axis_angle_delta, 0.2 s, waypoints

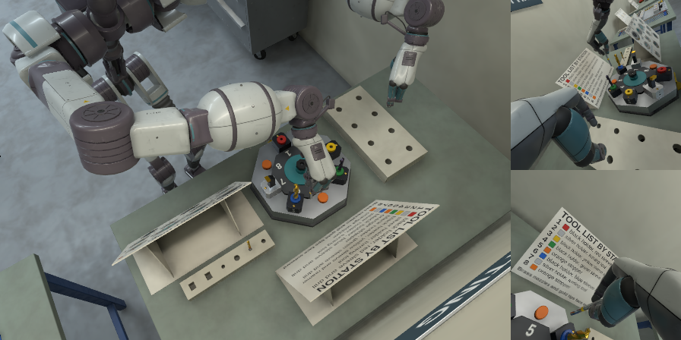R 801 92 246, -2 -20 -98, 94 -34 5, 0, tips 21 45 153, 24 70 155, 9 55 79. L 774 507 233, 1 -1 -100, -50 86 -1, 24, tips 22 -27 153, 22 -89 155, 8 -54 92. Base. Camera 1031 -276 1164, -37 28 -89, 71 70 -7

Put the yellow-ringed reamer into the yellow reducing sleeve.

right position: -3.1 9.3 0.1; rotation: -0.05 -0.03 1.00 16.1; gripper: 0.0; thumb: 0.1 0.7 -0.2; index: 0.1 -0.9 -0.3; middle: 0.0 0.0 0.0
left position: -0.1 0.0 -0.1; gripper: 2.4; thumb: 0.0 0.0 0.0; index: 0.0 0.0 0.0; middle: 0.1 -0.1 -0.1
base: 0.0 0.0 0.0
